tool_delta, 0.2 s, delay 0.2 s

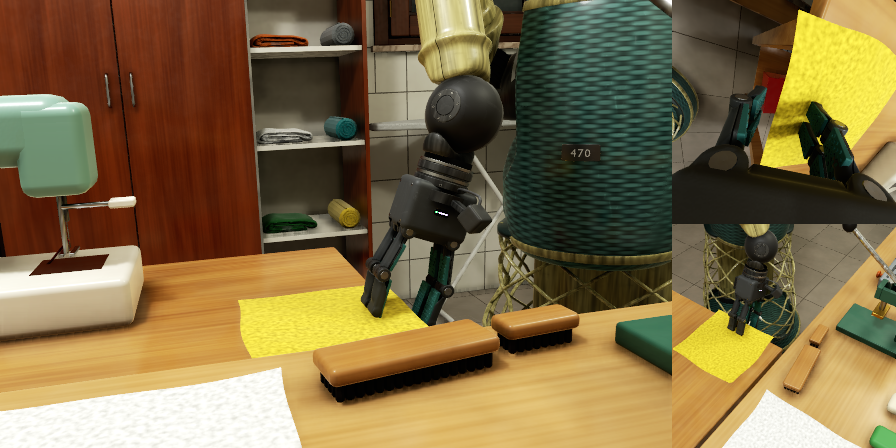R 66 247 674, -34 94 -8, -91 -35 -21, 55. Camera 1014, -1 21 98, 100 4 0

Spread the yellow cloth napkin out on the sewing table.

R499485508465500499499
